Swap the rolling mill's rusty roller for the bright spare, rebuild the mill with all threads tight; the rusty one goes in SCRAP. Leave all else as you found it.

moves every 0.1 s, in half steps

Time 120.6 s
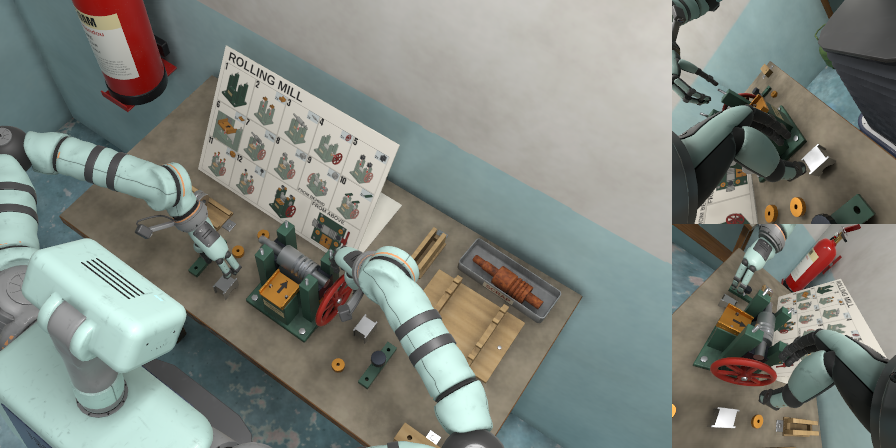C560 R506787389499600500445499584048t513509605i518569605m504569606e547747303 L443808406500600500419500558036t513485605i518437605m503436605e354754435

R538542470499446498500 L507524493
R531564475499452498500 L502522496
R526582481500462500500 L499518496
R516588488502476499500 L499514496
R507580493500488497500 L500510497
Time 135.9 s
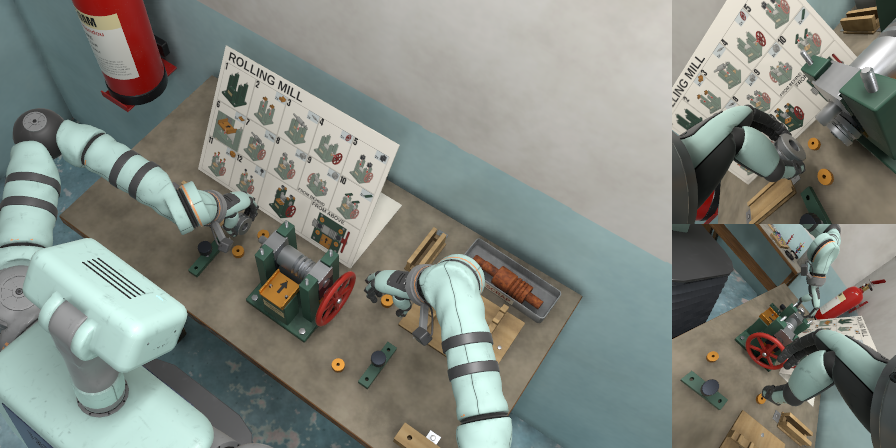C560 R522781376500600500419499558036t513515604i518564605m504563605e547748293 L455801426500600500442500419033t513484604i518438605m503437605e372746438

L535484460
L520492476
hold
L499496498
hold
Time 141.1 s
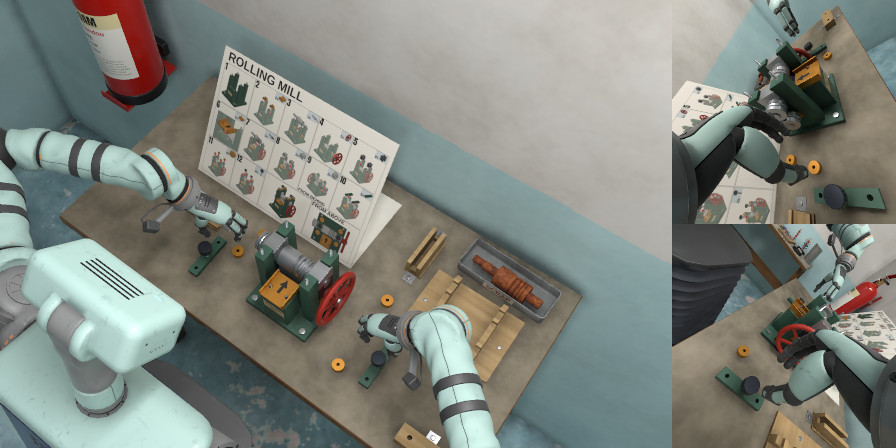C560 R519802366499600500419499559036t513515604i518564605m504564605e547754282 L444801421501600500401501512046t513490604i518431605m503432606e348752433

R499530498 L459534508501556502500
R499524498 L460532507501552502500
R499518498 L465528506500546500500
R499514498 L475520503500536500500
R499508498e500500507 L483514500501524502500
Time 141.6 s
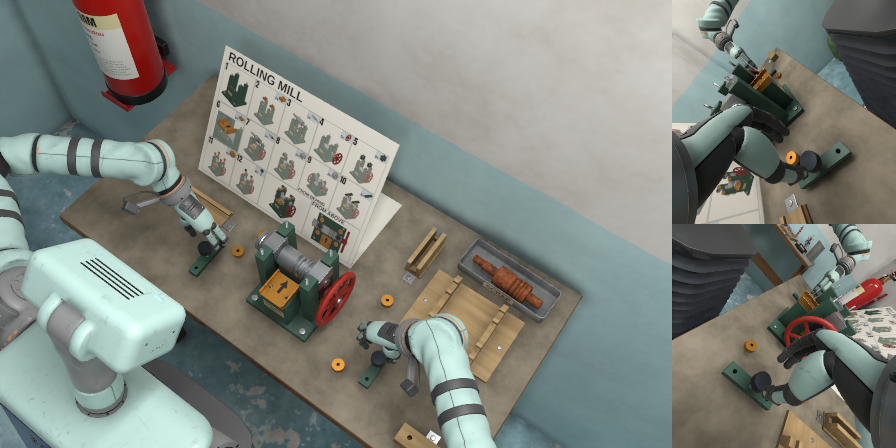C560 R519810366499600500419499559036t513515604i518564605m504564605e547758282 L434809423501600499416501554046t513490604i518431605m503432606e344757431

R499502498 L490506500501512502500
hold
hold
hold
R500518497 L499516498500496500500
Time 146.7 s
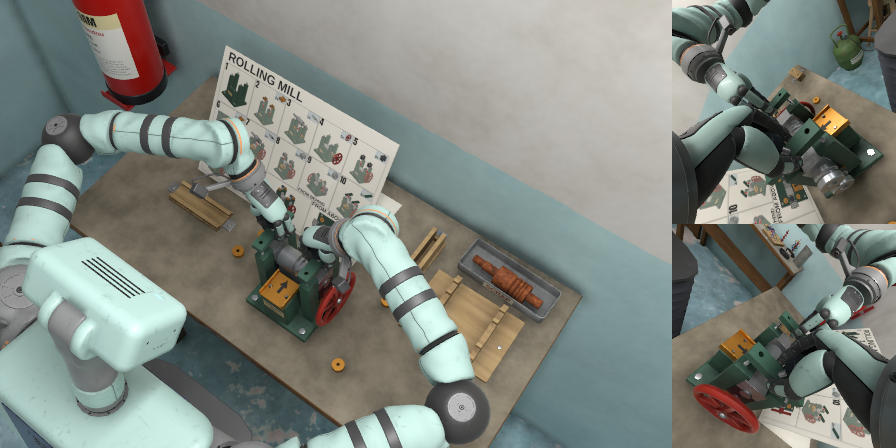C560 R492782398499600500419500559017t513525604i518554605m503555605e543749321 L471782413500600500419500559017t513477604i518448605m504448606e382750438

hold
hold
R498498497 L498498497500502500500
R498502497502498499500 L498502497500504500500
R498506497503496498500 L498504497500506500500
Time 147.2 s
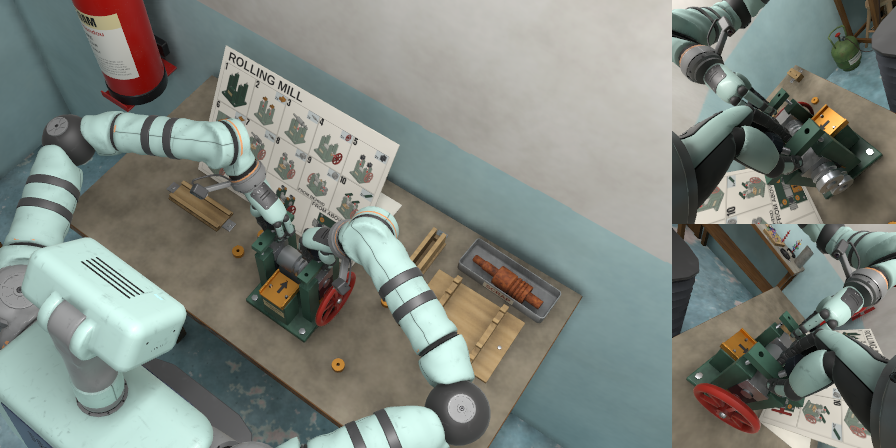C560 R492783397500600501419500558017t513525604i518554605m503555605e543750320 L471784412500600500420500560017t513477604i518448605m504448606e382750438

R498506497t500515495 L498504497500508500500
R498506497502498499500 L498504497
R498506497 L498506497
R498506497 L498508497
R499506498 L499508498
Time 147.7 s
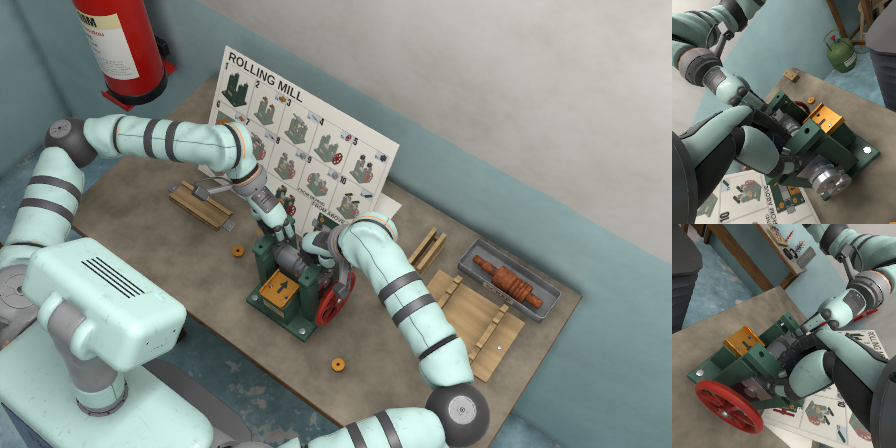C560 R492786397501600502418500557017t513525604i518554605m503555606e543752320 L471786412500600500422500563017t514477604i518448605m504448606e383752439

R499506498 L499506498
R498506497 L498506497m500507496
R498506497 L498506497
R499504498 L499504498
L499500498
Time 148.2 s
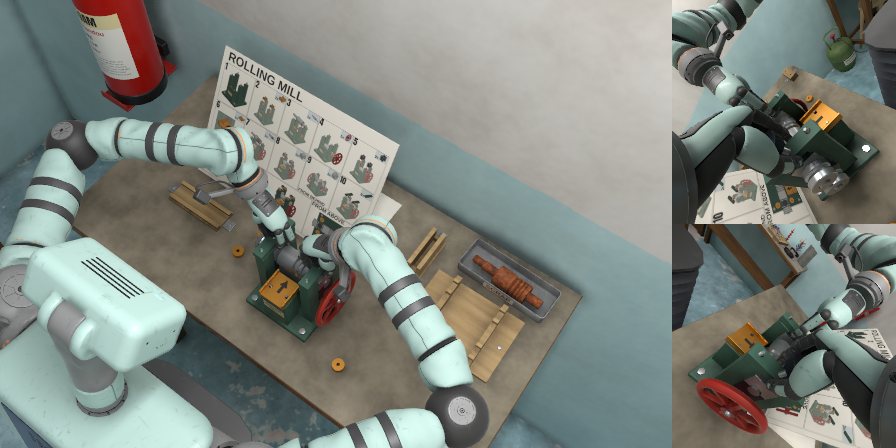C560 R492789397501600502418500557017t513525604i518554605m503555606e543753320 L471789412500600500422500562017t514477604i518448605m504448605e383754439

hold
R498496497
hold
R499498498t500510497i500493498m501495498 L498498497t500489497i499506498m500505498
Rt500502500i500498500m500499500 L498498497500498500500t500497500i500501500m500501500
Rt500499500i500501500m500501500 Lt500501500i500499500m500499500
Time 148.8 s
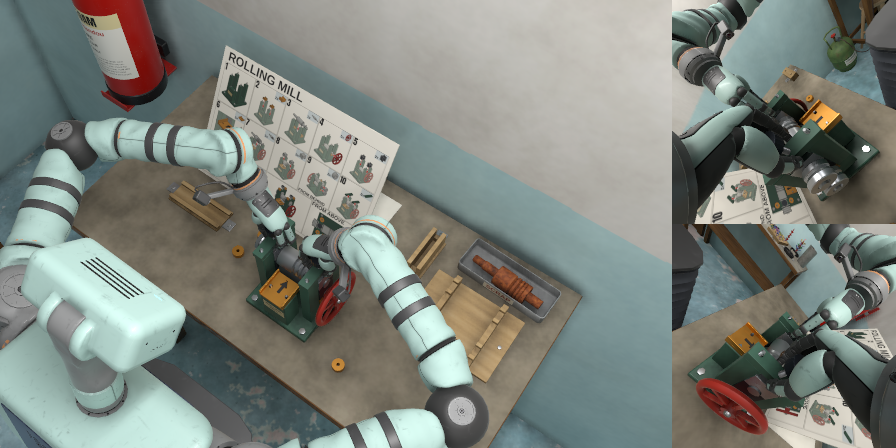C560 R492789397501600502418500557018t513524605i518555605m503555606e543753320 L471789412500600500421500562019t513478605i518447606m503447605e383754439

Rt500499500i500502500m500502500 L497498500500500500500t500501500i500499500m500498500
Rt500499500i500502500m500502500 Lt500502500i500498500m500498500
Rt500498500i500503500m500503500 Lt500502500i500498500m500498500
R498492497t500493500i500506500m500507500 L499492498t500506500i500491500m500492500
R498474497t500492500i500507500m500507500 L499476498t500506500i500491500m500491500
R499454498 L499456498
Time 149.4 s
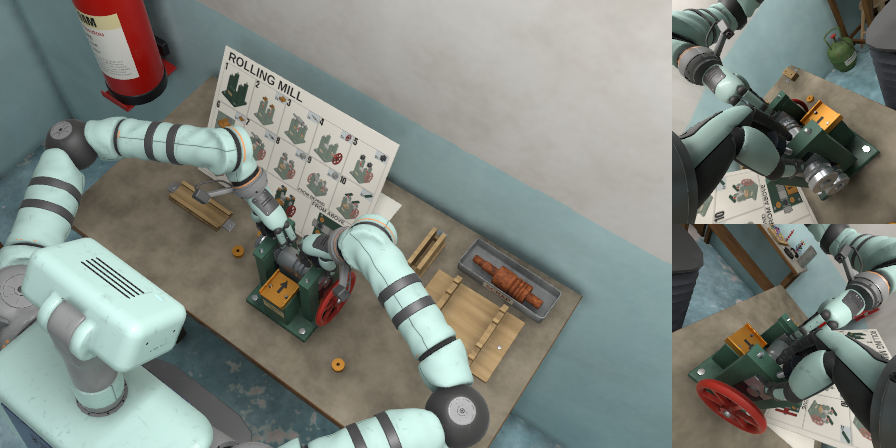C560 R492787397501600502418500557031t513518605i518561605m503562606e543752320 L471787412500600500422500562032t513484605i518439606m503440605e383753439

R499434498498500501500 L498434497500502500500e510460497
R499426496 L497426500e509452496
R502438489498500501500 L495436504500500500500e505466496
R505462479498502501500 L491456514
R513494463 L484488532500498500500t499500500
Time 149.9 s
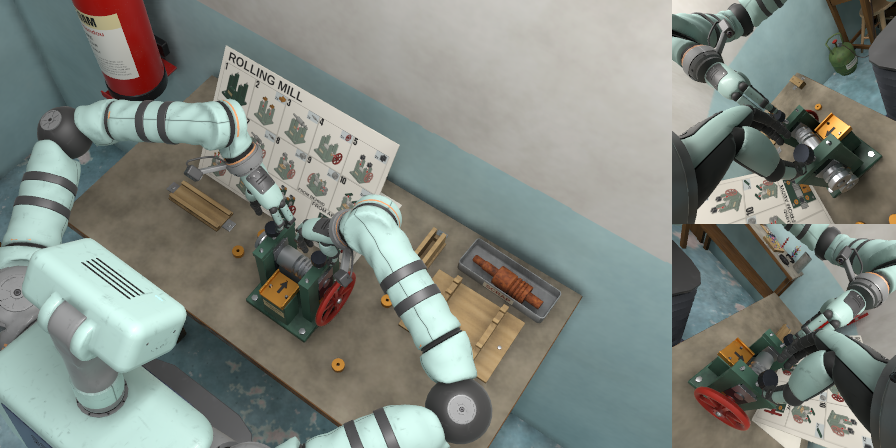C560 R493772395500600500418500558037t513515605i518564605m503564606e543744319 L470772414500600500422500562037t513486605i518436606m503436605e383744438

R519518444 L474514549500496500500
R525538425e520512421 L465532565500496500500
R528548413 L461546573500496500500
R528558413498502501500 L463562569503496500500
R526570420 L470580557503496500500
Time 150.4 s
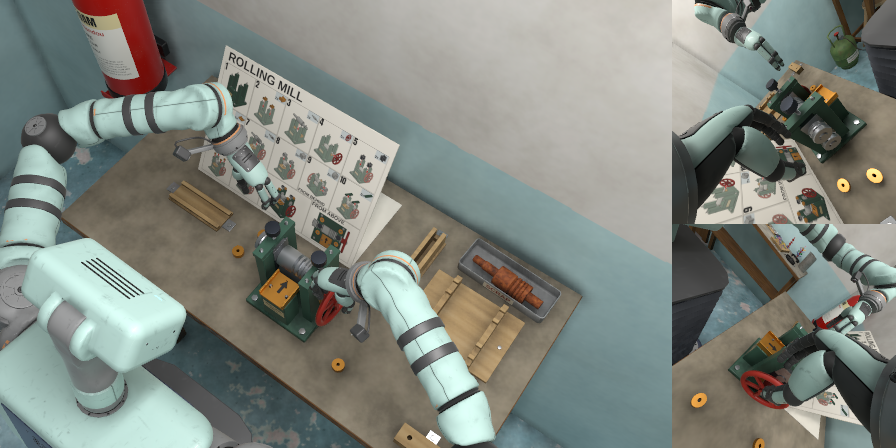C560 R500783375500600501419499559037t513515605i518564605m503564606e547747296 L461783431500600500420501560037t512486605i518436606m503436605e373751439

R521584433 L478594541
R515594449 L486598525
R509594469 L493592510
R504582482499500498500 L497580502
R501560492 L497558500
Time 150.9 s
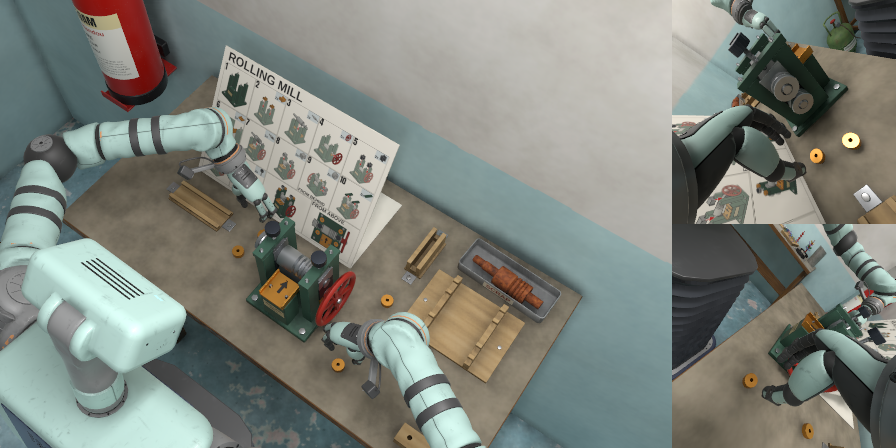C560 R504808363499600500419499559037t513515605i518564605m503564606e547756283 L458808438500600500419500559037t512486605i518436606m503436605e370765438

R498538497 L497534500
R497516500 L497514500
L498502497
R499496498
L499496498
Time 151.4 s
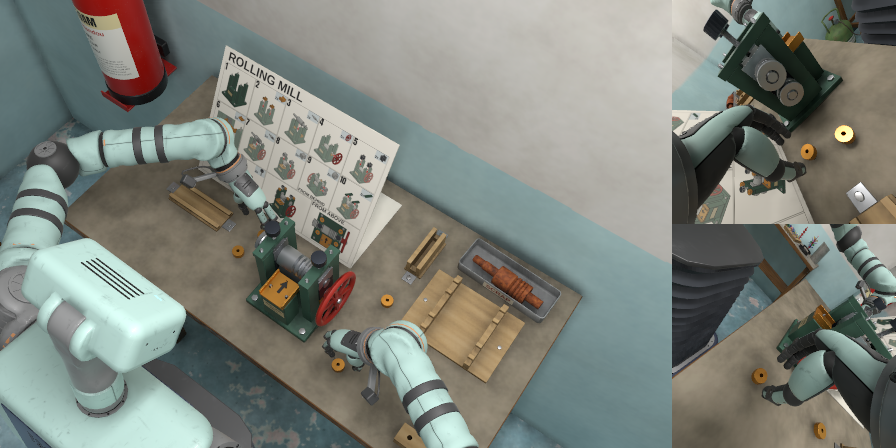C560 R504813363500600500419500559037t513515605i518564605m503564606e547759283 L458814438500600500419500559037t512486605i518436606m503436605e370768438

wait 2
Lt500501500i499498500m500501499
Lt500507501i498491501m500512493
Lt500516500i496482500m501524478
Lt501521499i496479498m501525468
Lt501518498i497484497m502515466
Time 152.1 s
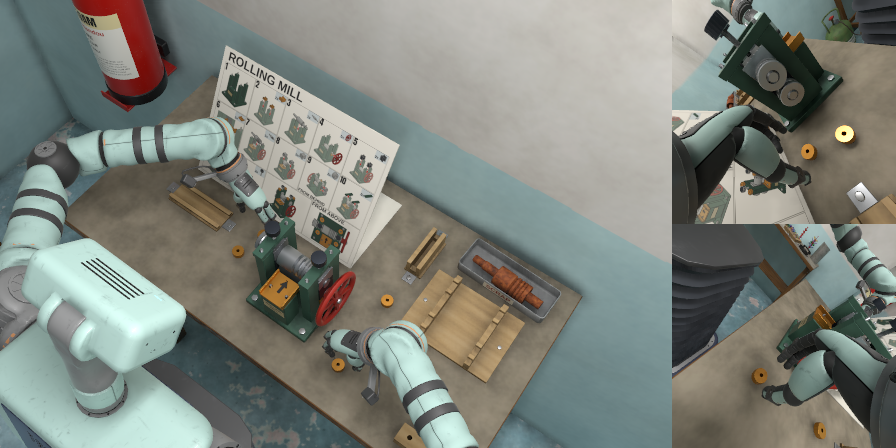C560 R504813363500600500419500559037t513515605i518564605m503564606e547759283 L458814438500600500419500559048t512499605i515419606m504459585e370768438

Lm501505481
Lt500505499i499497499m500500490
Lm500500496
hold
hold
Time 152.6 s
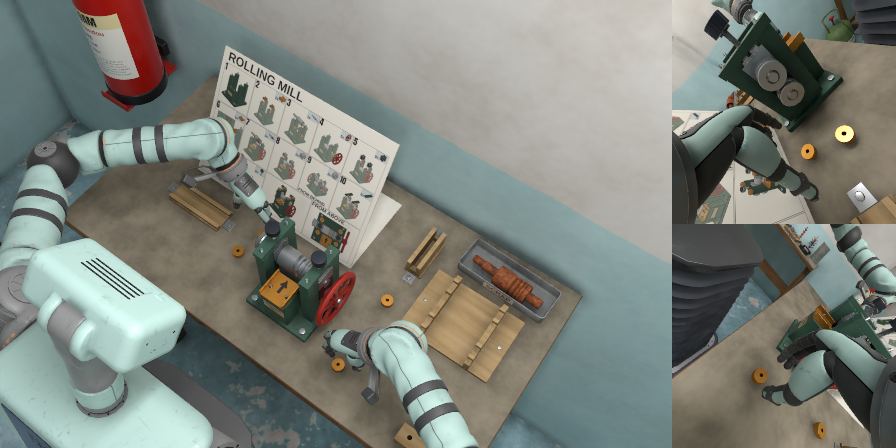C560 R504813363500600500419500559037t513515605i518564605m503564606e547759283 L458814438500600500419500559060t513510603i513411604m505464563e370768438

hold
Rt500499500i500502500m500499499
Rt500492501i499509501m500490494
Rt500483501i497518501m501476478
Rt500478499i496521498m502475468
Rt500482498i496515497m502484465
Rm501494480
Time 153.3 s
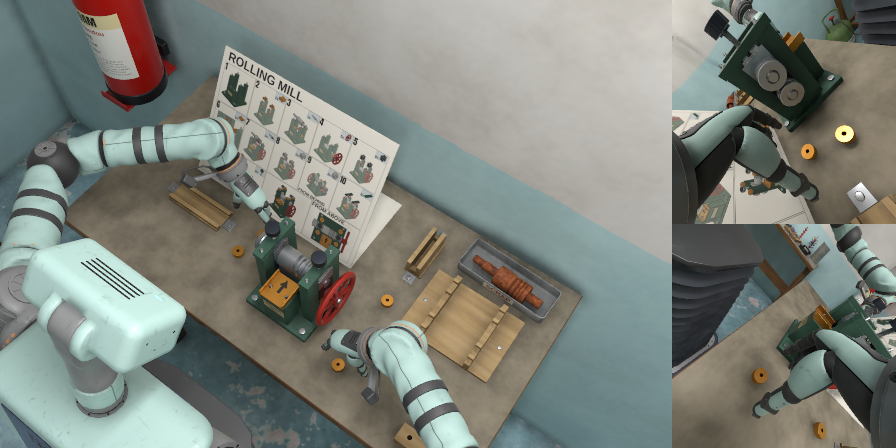C560 R504813363500600500419500559054t513494605i514584605m505537574e547759283 L458814438500600500419500559061t513511603i513411604m505464563e370768438

Rm500500490
Rm500500496
hold
hold
hold
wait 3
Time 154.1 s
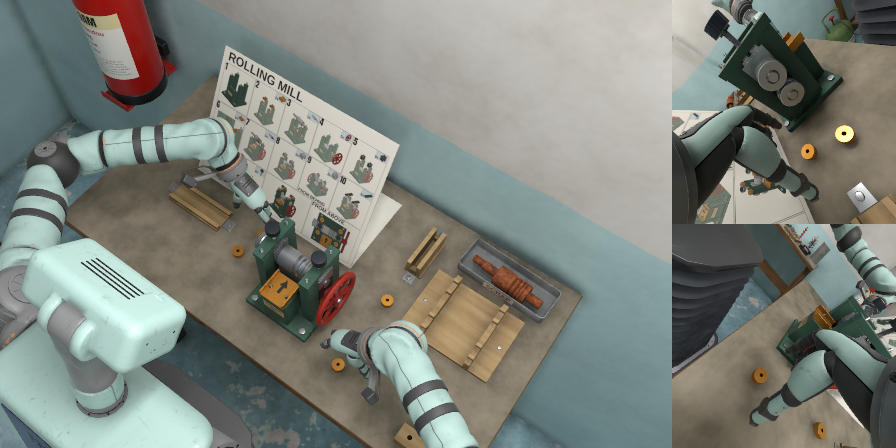C560 R504813363500600500419500559060t513489603i513587604m505536563e547759283 L458814438500600500419500559061t513511603i513411604m505464563e370768438

R499484498t500508501i500497501 L499484498t500492501i500508501
R497474500t500513501i500491501 L499474498t500487501i500514501
R496480501t500515501i500488501 L502480496t500485501i500516501
R492496503t500512500i500489500 L505496494t500488500i500514500e508494501
R487518507t500512500i500490499 L510516490t500488500i500514500
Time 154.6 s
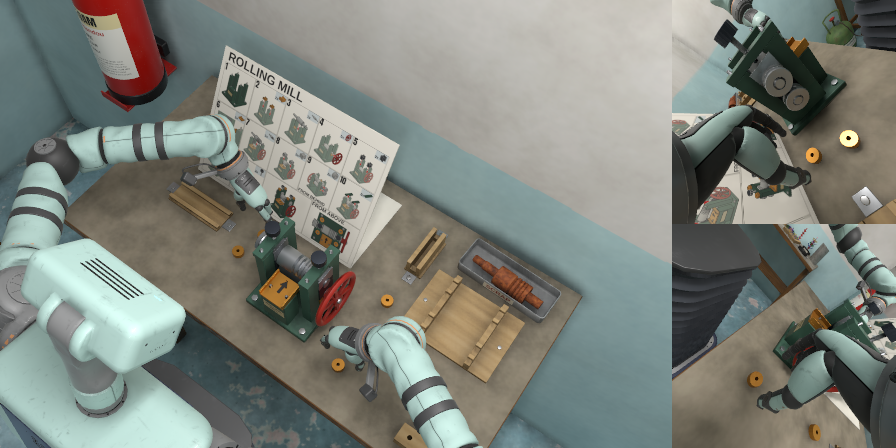C560 R503811364500600500419500559037t513506604i513574606m505536563e547758284 L459811437500600500419500559035t513494605i513430605m505464563e370766438

R484534509t500513500i500490500 L512532489t500487500i500506500
R487534507t500506500i500489500 L509536491t500495500i500505500
R492528503t500503500i500495500 L504528495t500497500i500503500
R494514499t500502500i500496500 L499514496t500498500
Rt500503500 Lt500501500i499500500
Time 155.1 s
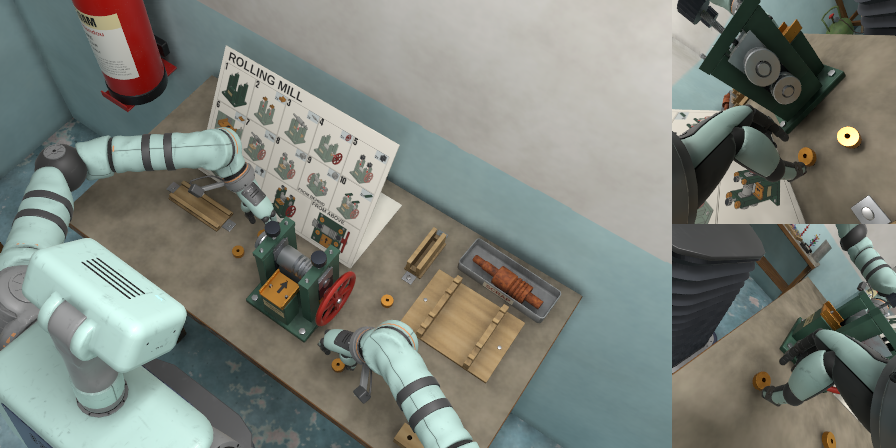C560 R501818365500600500419500559022t513515605i513563605m505536563e547763287 L461819436500600500419500559022t513485605i513438605m505464563e372770437

Ri500495499m500500499 Lt500496499i500505499m500500499
Rt500501500i500499500 Lt500498500i500501500m500499500
R500500500 L500500500t500495500i501504500
R500516500e501506504 L499514498t500499500i500499500
R499530498m500500501 L498530497i500499500
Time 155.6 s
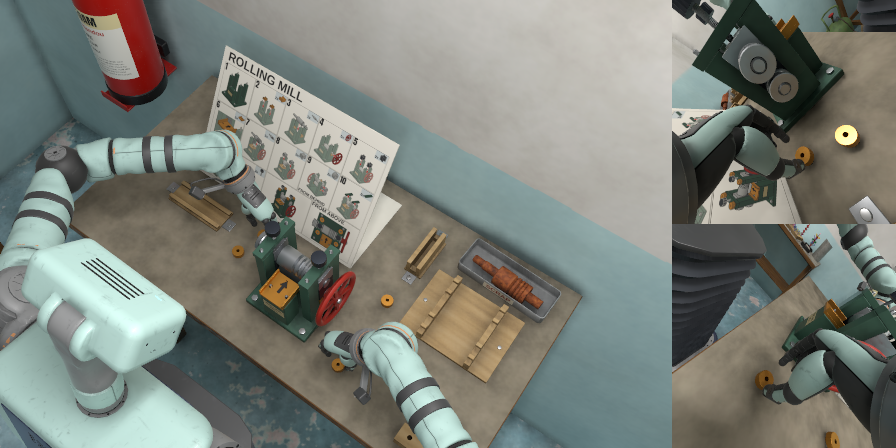C560 R501821365500600500419500559020t513517605i513562605m505536562e547764287 L461821436500600500419500559018t513482604i513440605m505463562e372771437

R499536498 L499536498
R500532497 L497532500
R499518498 L499518498m500501500
hold
R499498498
hold
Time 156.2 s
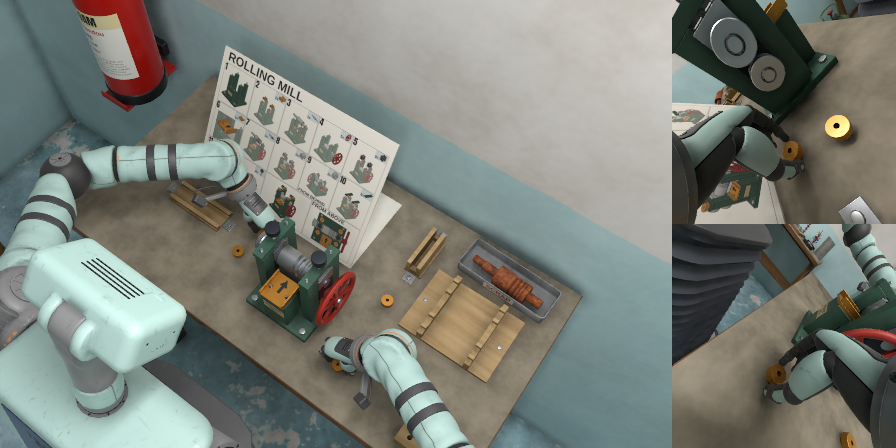C560 R501827365500600500419500559020t513517605i513562605m505536563e547768287 L461827436500600500419500559019t513483604i513439605m505464563e373775436

Rt500503500i500497500 Lt500498500i500501500
Rt500505500i500495500 L497498500t500496500i500503500
Rt500505500i500495500
Rt500505500i500494500 Lt499496500i499503500
Rt500505500i500494500 Lt499497500i499503500
Ri500498500 Lt500497500i500503500
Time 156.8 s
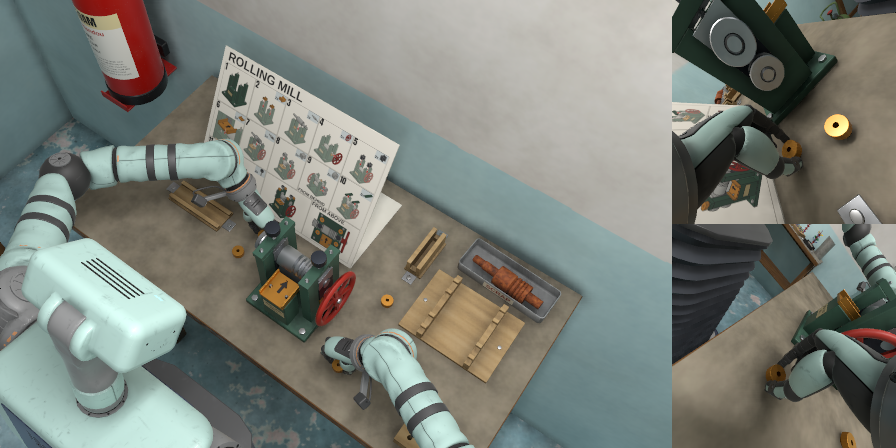C560 R501827365500600500419500559012t513522605i513556606m505536563e547767287 L461828436500600500419500559013t513478604i513442605m505464562e373775436

Rt500505498i500494498m500500499 Lt500496500i500504500
Rt501511497i502488496m500500497 Lt500501500i501500500
Rt501516495i502483494 Lt501495499i501506499m500500499
Rm500500497 Lt501488497i502511497m500500497
R499494498t501517495m500500497 L499494498t502484495i502515495
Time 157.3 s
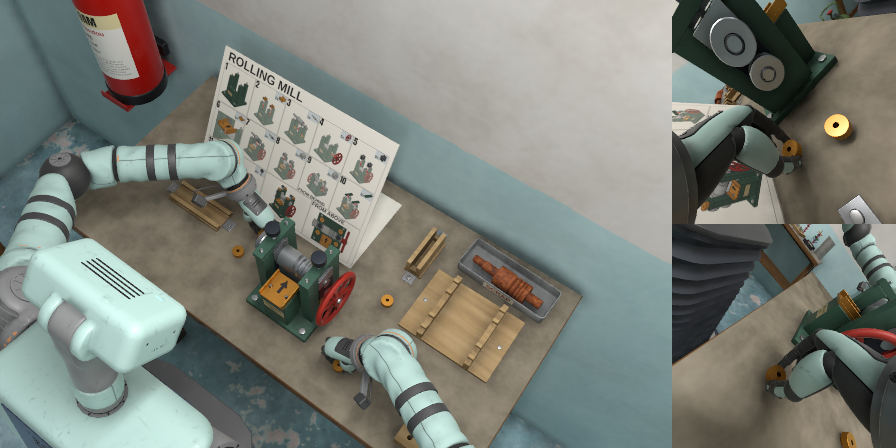C560 R501827365500600500419500559010t513523604i513554605m505537559e547768287 L461828436500600500419500559010t513476604i514444605m505464561e373775436

R499480498 L499476498m500500497
R497462500m500500497 L499454498t501485495i501515495m500500497
R497440500 L498430497
R499422498 L498410497m500500497
R496410501m500500498 L500396497500498500500
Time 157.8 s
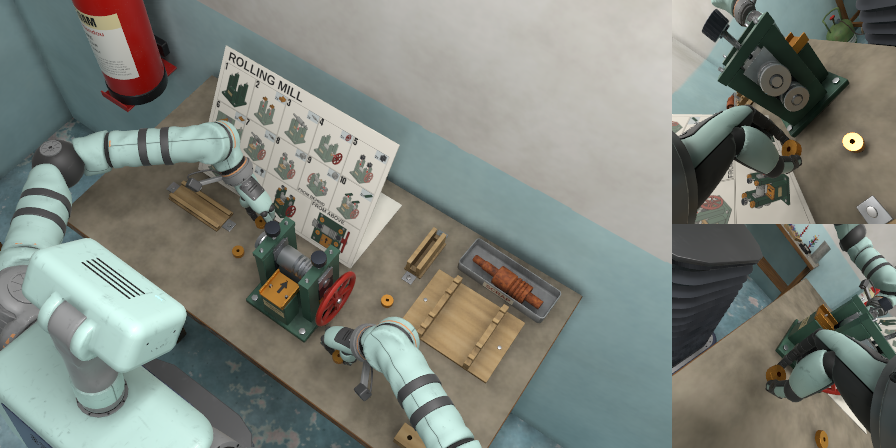C560 R501813365500600500419500559010t512523604i513554605m506537556e547761286 L461810436500600500419500558009t513476604i513445605m505464556e372768438

R494404505500496500500 L504392495498494501500
R491406514500488500500 L509396486498484501500m500500498
R484410526498480501500m500501498 L518404480500474500500e504438502
R475420540498472501500 L526424471499464498500
R469432552501462502500 L530446466499456498500m500499499
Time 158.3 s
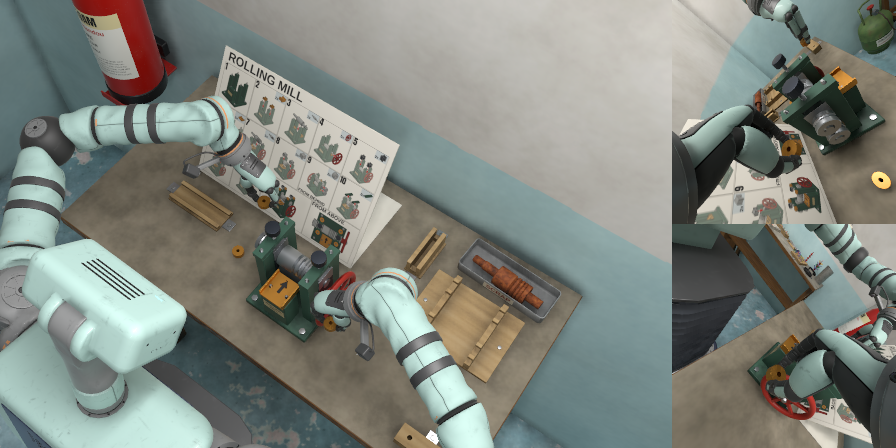C560 R497789373500600500410500543010t512523604i513554605m506538553e548752297 L466786431500600500407500537009t513476604i513445605m505464554e373751439

R465450557501458502500 L533464464500452500500
R465466557500458500500 L533478464500452500500
R467474554502460499500 L530482463499452498500
R471478548502464499500 L530484466499456498500
R476484535500472500500 L523486474499466498500
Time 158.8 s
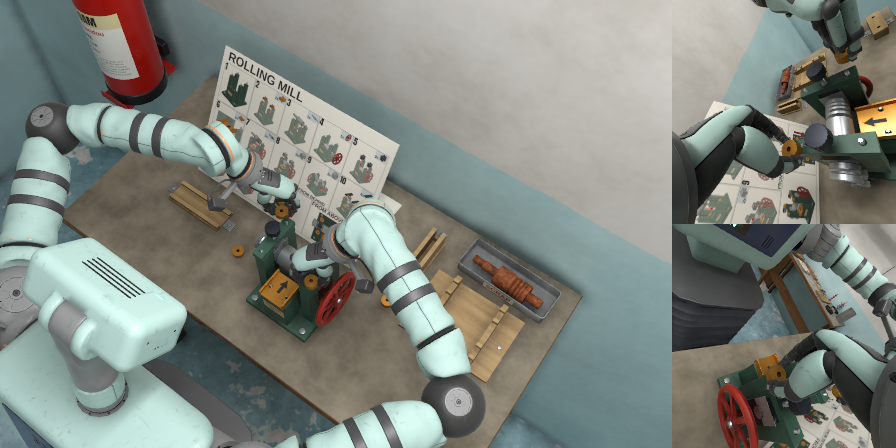C560 R488781388500600499400500506010t512523604i513554605m506538553e542751323 L475781422500600500400500495009t513476604i513445605m505463553e379741438

R482488523500482500500 L513490481500478500500
R491492511503492500500 L506494488500490500500
hold
hold
hold
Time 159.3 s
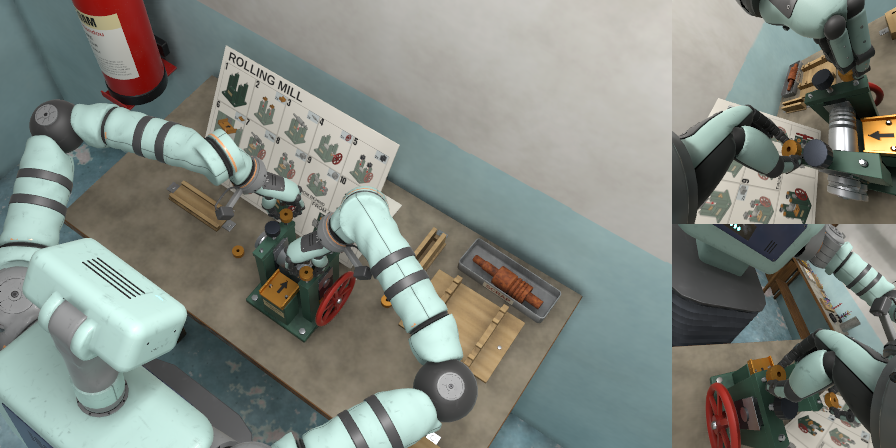C560 R487780391499600500400499500010t512523604i513554605m506538553e539751329 L477780420500600500401500488009t513476604i513445605m505463553e382739437

R498506497 L496506498
R498512497 L496512498
R499512498 L498512497
R499510498500506500500e500502497 L498510497502504499500
R499504498500524500500 L499506498500528500500
